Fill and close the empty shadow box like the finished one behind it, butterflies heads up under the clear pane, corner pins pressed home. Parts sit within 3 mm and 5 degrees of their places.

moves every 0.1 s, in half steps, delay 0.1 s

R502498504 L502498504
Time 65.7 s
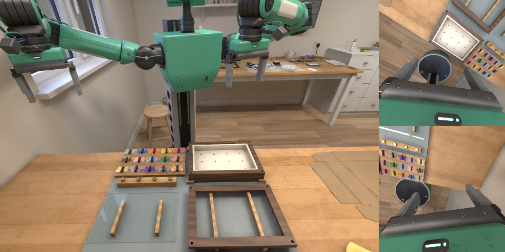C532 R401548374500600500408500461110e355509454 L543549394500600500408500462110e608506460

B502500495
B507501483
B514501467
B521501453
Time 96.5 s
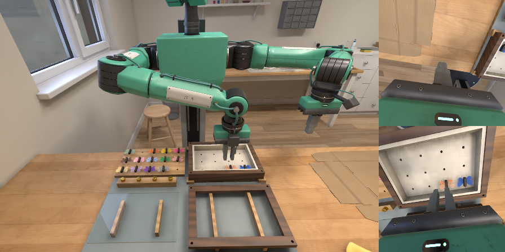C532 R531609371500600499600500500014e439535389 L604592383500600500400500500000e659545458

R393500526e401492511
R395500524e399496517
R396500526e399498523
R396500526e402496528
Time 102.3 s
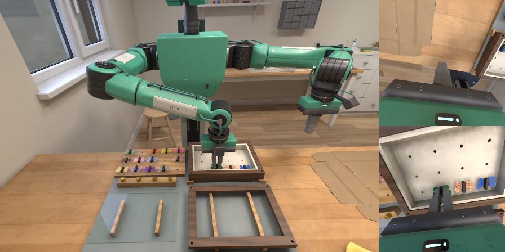C532 R521618370501600499600499500007e432541389 L604592383500600500400500500000e659545458

hold
hold
hold
R497498503500500500507
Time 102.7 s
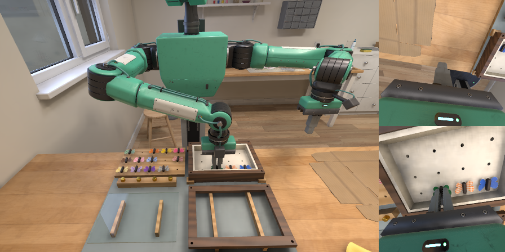C532 R521620370501600499600499500007e432542389 L604592383500600500400500500000e659545458

hold
hold
hold
R499490501
R499474501
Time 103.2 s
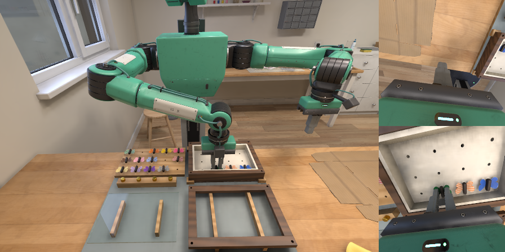C532 R521620370501600499600499500014e432542389 L604592383500600500400500500000e659545458

R490454502e493470502
R476436505
R451440511
R420468518
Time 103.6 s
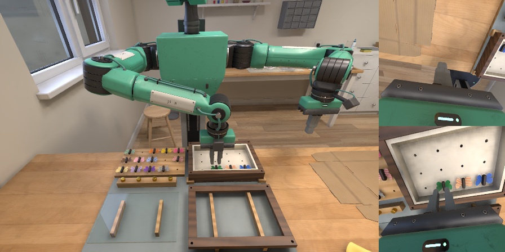C532 R519611370501600499600499500014e429536390 L604592383500600500400500500000e659545458

R399490520e411488518
R393498520e409490524
R393500523e409494530
R393500523501500501500
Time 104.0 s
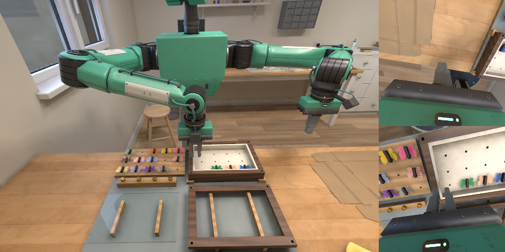C532 R499607374501600499600499500014e410532394 L604592383500600500400500500000e659545458

R393500523
R392502522
R395502522e412500552
R395500522e414496559
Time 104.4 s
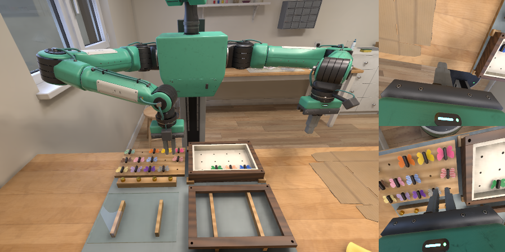C532 R476607379501600499600499500014e388532404 L604592383500600500400500500000e659545458

R397500521
R402500520
R418500517
R441500513
